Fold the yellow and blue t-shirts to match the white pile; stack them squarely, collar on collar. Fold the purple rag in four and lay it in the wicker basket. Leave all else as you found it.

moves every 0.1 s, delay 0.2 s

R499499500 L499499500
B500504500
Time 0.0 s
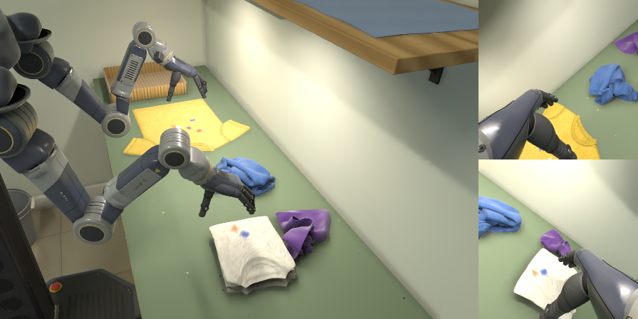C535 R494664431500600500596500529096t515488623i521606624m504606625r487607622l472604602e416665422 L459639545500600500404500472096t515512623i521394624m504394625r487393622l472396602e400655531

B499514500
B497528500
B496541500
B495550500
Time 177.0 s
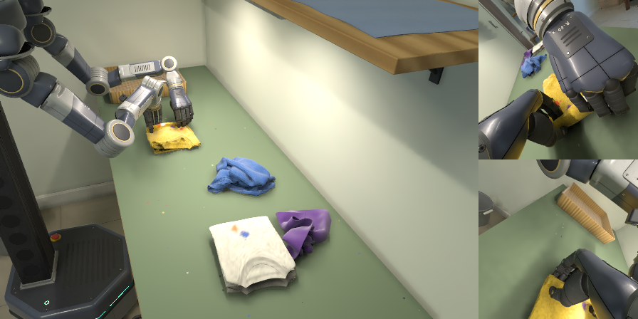C535 R415694587502600494468506595013t515530625i521557627m504559626r487559622l473560609e410650492 L442694599503600494460507591014t515468625i521439625m504440626r487444622l472441610e359657618

Rt500503499i500491498m500494499r500494499l500495500 Lt500494500i500498501m500501499r500506500l500506499
Ri499496499m500494499r500494499l500495500 Lt500494500r500505499l500506500
Ri499497499m500493499r500494499l500495500 Lt500493499l500505500
Rm500493499r500494500l500495500 Lt499491499
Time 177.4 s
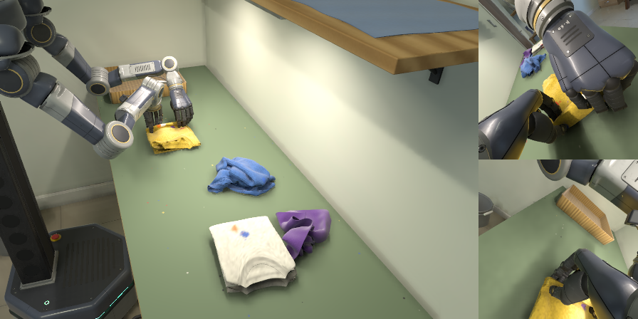C535 R415694587502600495468505595008t515530625i522552626m504554626r487552622l472553609e410650491 L442694598503600495460506591009t515464625i521439625m504441626r487451622l472448609e359657618

Rm500493499 Lt499491499r500501500
Rt501510498i500495498m501498498 Lt500494498i500502499r500493500l500492500
Rt501515496i500492497m501497497 Lt501490496i500505499m500504499r500494500l500493500
Rt502518496i499492497m501496497r501499499 Lt501486494i500507498m500505498
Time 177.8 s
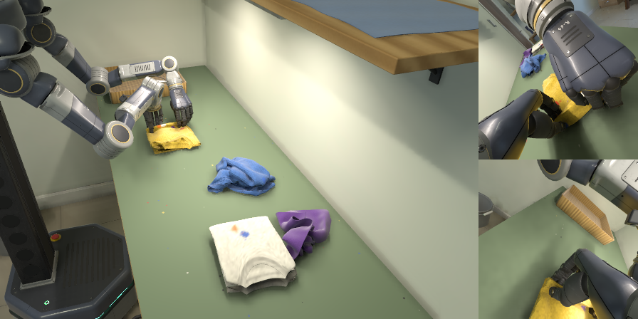C535 R415694587502600495468505595006t514529625i521550625m503551627r487548622l472549609e410650491 L442694598503600495460506591006t515460626i521438625m504441626r487451622l472450609e359657618

hold
Lt501487496
hold
R500501498t502522493i499489496m501493497 L499500499t502482493i499509497m501505498
R500497497500500500500t503525491i499487494 L499497498t502478491i499510497m501506498
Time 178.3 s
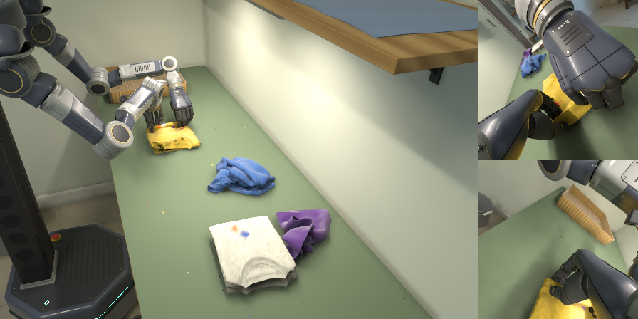C535 R415694587502600495468505595005t514531625i521550625m504552626r487548622l472549609e410650491 L442694598503600495460506591004t515459625i521439625m503442625r487446622l472444609e359657618

R500492497501500500500t503525491m501492496 L500491498
R501487497 L501485497
R501483496501500500500i499485494 L502482496
R501482495501501501500 L502482496
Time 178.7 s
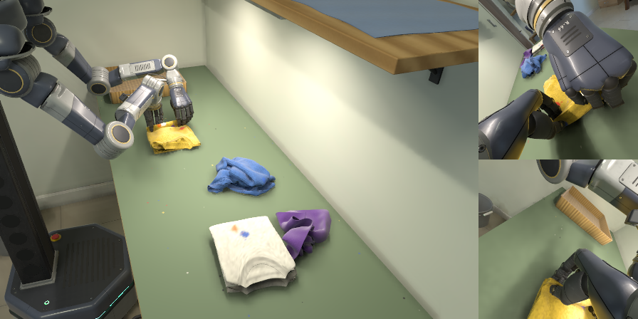C535 R415691586502600496468504595004t514533625i520551626m505552626r487548622l472549609e410650490 L443691598502600495460505591003t515458624i521439625m504442625r487446622l472444609e360657619

R501482495501501501500 L501482495
R502483495501501500500 L502482494499499500500
R502483494502502500500 L502483494
R502484492 L502483493
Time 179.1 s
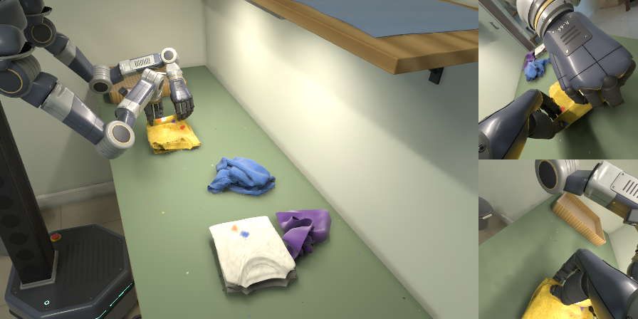C535 R416683584501600498469503595004t513532625i517551625m505551626r487548622l472549609e412648488 L444683596502600495459506591003t515458624i521439625m504442625r487446622l472444609e362655619

R502486492501501501500 L502485493500499499500
R502489494 L502489495
R500493497501501500500e503496497 L501493497499500500500
L500496498
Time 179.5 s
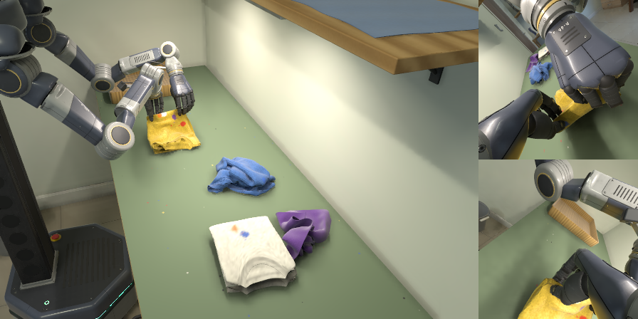C535 R418677582500600500471500596004t513532625i517551625m505551626r487548622l472549609e412648486 L445677593503600494458507591003t515458624i521439625m504442625r487446622l472444609e364654620

R500499499 L499499499
hold
hold
hold
hold
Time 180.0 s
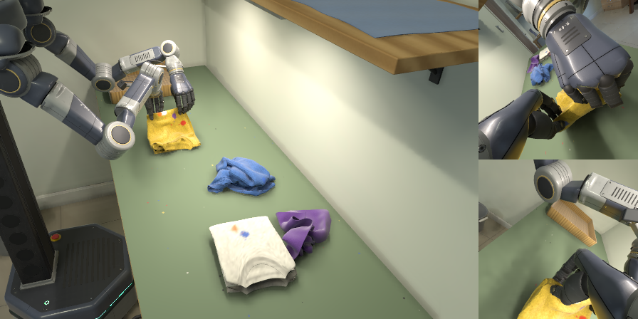C535 R418676581500600500472500596004t513532625i517551625m505551626r487548622l472549609e413647485 L445676593503600493459507591003t515458624i521439625m504442625r487446622l472444609e364653620

R499500499
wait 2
R500494497 L500494497
R501488494 L501488494
R502481491501501500500 L503481491500501499500
R503477489502502501500 L504477489499501499500
R504476488502502501500 L504476487499501500500e512489504
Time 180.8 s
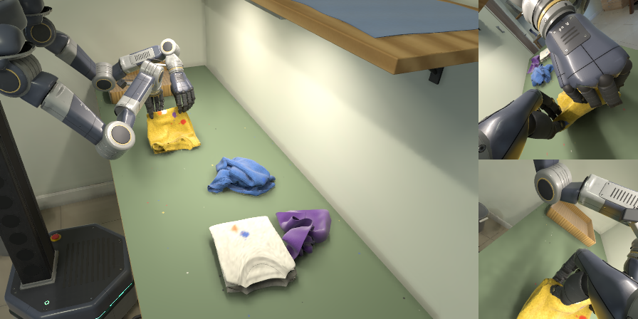C535 R418673580500600500472500596004t513532625i517551625m505551626r487548622l472549609e413646484 L445673591503600493459507591003t515458624i521439625m504442625r487446622l472444609e366652620

R504477487501502500500 L504476487499501500500
R504477487501502500500 L505476487499501499500
R504477487501501501500 L505477486499501499500
R505478486501501501500 L505478486499501500500
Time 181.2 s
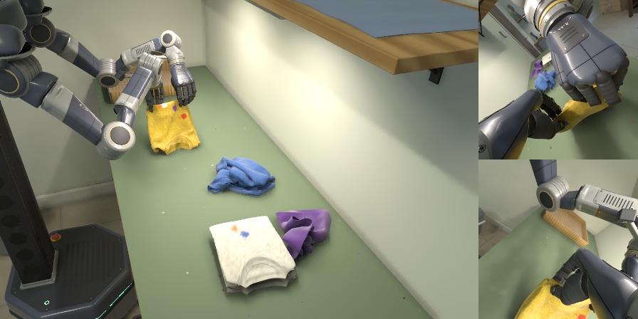C535 R421662575500600503475497597003t513532625i517551625m505551626r487548622l472549609e415644481 L448662586504600492460509591002t515458624i521439625m504442625r487446622l472444609e372647620

R505478486502502500500 L505478485499501500500
R505479485502502500500 L505479483499501499500
R505480483501501501500e504492488 L506480482499501499500
R506481482502501501500 L506481482498502499500
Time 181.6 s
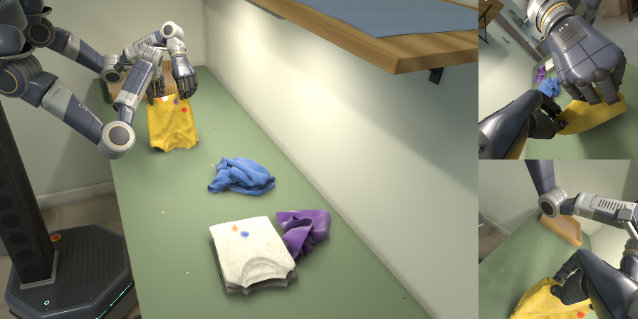C535 R423652569499600506477494597003t513533625i517551625m505551626r487548622l472549609e416642477 L451652579504599490462511592002t515458624i521439625m504442625r487446622l472444609e377643619

R506481483 L506481481
R506480484501501500500 L506480482499501500500
R505480485502502500500 L506479484499501500500
R504478488 L505478487499501499500
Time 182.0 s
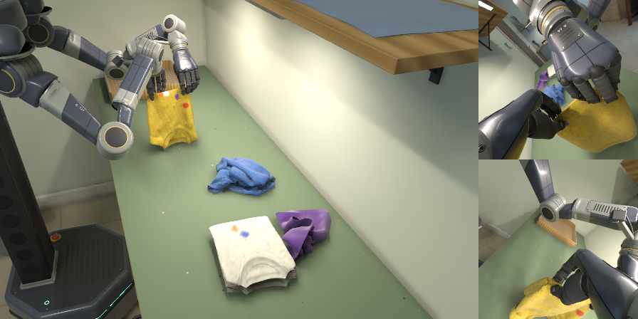C535 R426644561498600508478491597003t513533625i517551625m505551626r487548622l472549609e417639472 L454644571505599488464513593002t515458624i521439625m504441625r487446622l472444609e383637616

R504477490501501501500 L504477489
R503476492502501501500 L504476490500501500500
R503476493502501500500 L504475491
R502480495501501500500 L502479493
